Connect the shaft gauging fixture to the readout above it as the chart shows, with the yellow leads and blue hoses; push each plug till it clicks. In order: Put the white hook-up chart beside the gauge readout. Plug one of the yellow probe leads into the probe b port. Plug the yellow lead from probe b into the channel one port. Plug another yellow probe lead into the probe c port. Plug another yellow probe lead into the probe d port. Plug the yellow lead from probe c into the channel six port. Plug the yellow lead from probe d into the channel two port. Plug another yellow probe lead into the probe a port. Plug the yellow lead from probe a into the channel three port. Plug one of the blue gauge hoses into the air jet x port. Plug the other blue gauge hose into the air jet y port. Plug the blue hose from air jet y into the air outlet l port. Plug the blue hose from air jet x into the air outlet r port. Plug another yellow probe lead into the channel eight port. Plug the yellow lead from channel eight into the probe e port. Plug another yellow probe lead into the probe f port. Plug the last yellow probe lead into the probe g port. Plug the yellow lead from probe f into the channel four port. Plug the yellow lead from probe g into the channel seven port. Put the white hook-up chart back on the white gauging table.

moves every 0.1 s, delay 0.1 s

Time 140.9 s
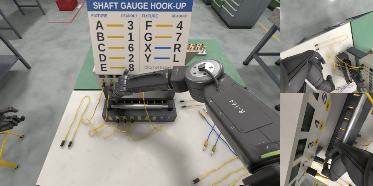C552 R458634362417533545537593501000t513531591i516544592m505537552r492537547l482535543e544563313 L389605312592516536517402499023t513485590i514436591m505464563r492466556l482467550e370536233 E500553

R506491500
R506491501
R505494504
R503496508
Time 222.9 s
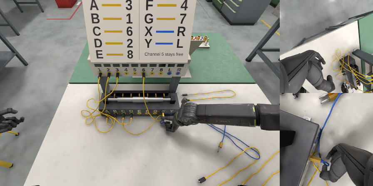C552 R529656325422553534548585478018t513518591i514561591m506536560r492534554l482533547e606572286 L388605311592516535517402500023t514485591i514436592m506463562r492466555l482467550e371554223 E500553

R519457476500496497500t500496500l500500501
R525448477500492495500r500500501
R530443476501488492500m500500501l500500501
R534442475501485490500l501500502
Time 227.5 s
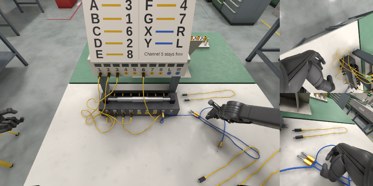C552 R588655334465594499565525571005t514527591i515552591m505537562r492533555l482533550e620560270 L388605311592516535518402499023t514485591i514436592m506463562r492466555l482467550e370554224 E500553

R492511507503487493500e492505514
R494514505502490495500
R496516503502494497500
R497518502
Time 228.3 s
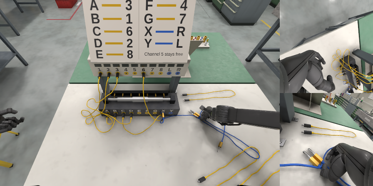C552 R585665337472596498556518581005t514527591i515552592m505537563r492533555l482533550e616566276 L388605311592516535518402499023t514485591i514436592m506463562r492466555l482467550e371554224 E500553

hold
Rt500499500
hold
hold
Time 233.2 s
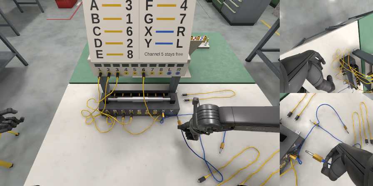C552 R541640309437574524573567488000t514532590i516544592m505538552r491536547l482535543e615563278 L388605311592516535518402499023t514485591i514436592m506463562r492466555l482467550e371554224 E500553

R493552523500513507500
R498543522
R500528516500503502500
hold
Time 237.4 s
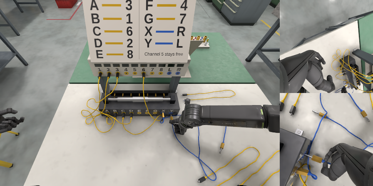C552 R540657323435569531567572480000t515532590i517544592m505538552r492536547l482535543e607571285 L388605311592516535518402499023t514485591i514436592m506463562r492466555l482467550e371554224 E500553

R501501516
R501500518
R501499519t501508496i500492495e493497509
R501499518t502509495i500491494e494496509
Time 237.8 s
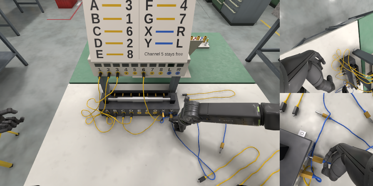C552 R540657328435570531567572479000t512532590i517544592m505538552r492536547l482535543e606571288 L388605311592516535518402499023t514485591i514436592m506463562r492466555l482467550e371554224 E500553

R500499515t504510495i500490493
Rt505511495i500488493
Rt506512494i501487492
Ri501487491
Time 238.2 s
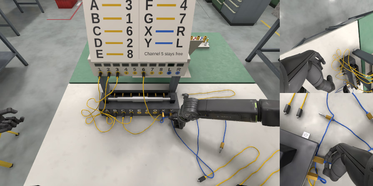C552 R540657331435570531567571479000t510533589i517544592m505538552r492536547l482535543e605570289 L388605311592516535518402499023t514485591i514436592m506463562r492466555l482467550e371554224 E500553

Rt506513493
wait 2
R501500496t506510495i502490493m500500501l500500501
R501500489t505500500i500501498m500499504r500500502l501499503
R501499480t503488502i498515500m500500505r500497505l501498506
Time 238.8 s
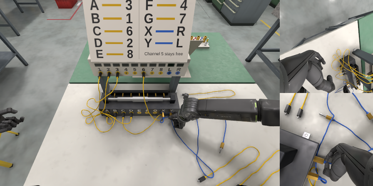C552 R540657331435569531567572480000t510533589i516544592m505538553r492537547l482535543e605570289 L388605311592516535518402499023t514485591i514436592m506463562r492466555l482467550e371554224 E500553

R503495473t502485501i498517500m500499508r500497507l500499504
R508482473t500483501i497519500
R514468477501499499500t500489501i499510500r500500504l500500501
R522453487501498496500t500495500i499504500m500500502r500500502l500500501
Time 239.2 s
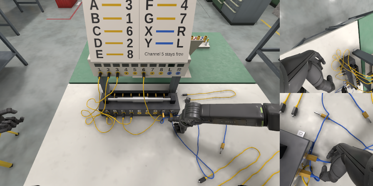C552 R541654323435570531567571480020t513517591i514562591m505536561r492533554l482534548e610568283 L388605311592516535517402499023t514485591i514436592m506463562r492466555l482467550e371554223 E500553

R529445497500496491500
R535443511500494487500l500500501e516463489
R540446522500493484500e510466494
R544455532501492481500
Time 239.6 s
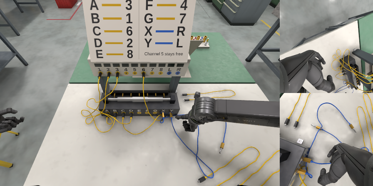C552 R550638323441575529574565483023t513514591i513564591m505536562r492533555l482533549e616558279 L388605311592516535518402499023t514485591i514436592m506463562r492466555l482467550e371554224 E500553

R547465537501491479500l500500501e500475505
R546480535502490477500e496479510
R545495529502490476500e492481515
R540514518503490476500l501499501e489489517
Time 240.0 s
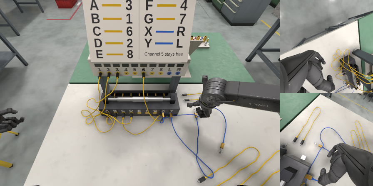C552 R564629333456586525588547492023t513514591i513564591m505536562r492533555l482533550e615551280 L388605311592516535518402499023t514485591i514436592m506463562r492466555l482467550e371554224 E500553

R534531507504491476500
R525548498504492477500
R517558493504493480500
R510557492503495485500
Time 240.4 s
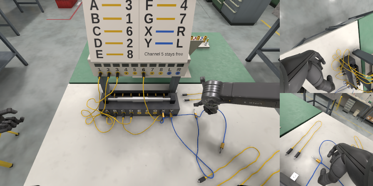C552 R575639336476594525597524502023t513514591i513564591m505536562r492533555l482532550e611553286 L388605311592516535518402499023t514485591i514436592m506463562r492466555l482467550e371554224 E500553

R505549494
R502532496501498496500
R501518497
hold
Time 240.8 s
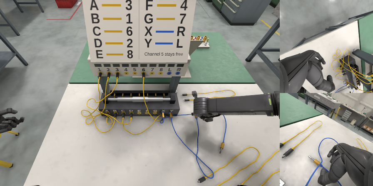C552 R577653334484595526599514506023t513514591i513564591m505536562r492533555l482532550e607560289 L388605311592516535518402500023t514485591i514436592m506463562r492466555l482467550e371554223 E500553

hold
hold
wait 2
Rt501505500i501495500
Rt501510500
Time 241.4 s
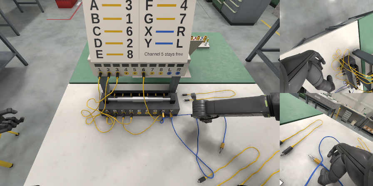C552 R577654334485595526599514507023t513514591i513564591m505536562r492533555l482532550e607561290 L388605311592516535518402499023t514485591i514436592m506463562r492466555l482467550e371554223 E500553

hold
Rt500501500i500495500
Rt500499500i500495500
Rt500499500
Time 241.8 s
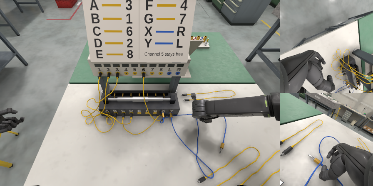C552 R577654334485595526599514507013t514522591i514558591m505536562r492533555l482532550e607561290 L388605311592516535518402499023t514485591i514436592m506463562r492466555l482467550e371554223 E500553

Rt500502500
Rt500500499
Rt501503498i501495498m500500499r500500499l500500499
Rt500501500i500499500m500500501r500501500
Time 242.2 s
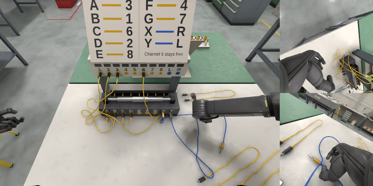C552 R577654334485595526599514507010t514522590i515554591m505536562r492533555l482532550e607561290 L388605311592516535518402499023t514485591i514436592m506463562r492466555l482467550e371554223 E500553

R501503498t500503499i500497499m499500500
R502509495t500501501i500502501m500500501
R503517494
R503524495500500499500
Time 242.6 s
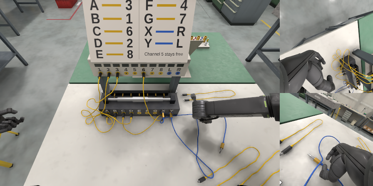C552 R577657333485595526599514507008t514525590i515554591m505536562r492534555l482532550e606562290 L388605311592516535518402499023t514485591i514436592m506463562r492466555l482467550e371554224 E500553

R503527498
R502526501e487514508
R501521503
hold
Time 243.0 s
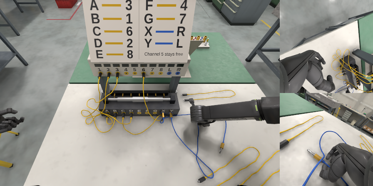C552 R578665333486596525599513506008t514525591i515554591m505536563r492534555l482532550e603567292 L388605311592516535518402499023t514485591i514436592m506463562r492466555l482467550e371554224 E500553

hold
R501502499i499501501
hold
hold
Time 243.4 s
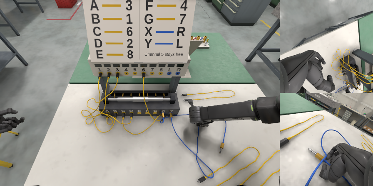C552 R578666334486596526599513507008t514525591i515553590m505536563r492534555l482532550e602567292 L388606311592516535518402499023t514485591i514436592m506463562r492466555l482467550e371554224 E500553

Ri499502502
Rt500505500i500497502
Ri500497501
Ri500496501
Ri500496501
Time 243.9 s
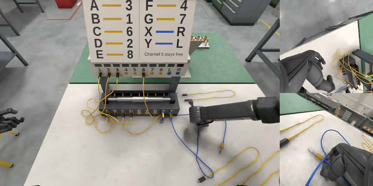C552 R578666334486596526599513506002t514529591i515550591m505536563r492534555l482532550e602567292 L388606311592516535518402499023t514485591i514436592m506463562r492466555l482467550e371554224 E500553

Rt500502500i500496501
Ri500496501
Rt500501500i500500501
Rt501504497i501496498m500500499r500500499
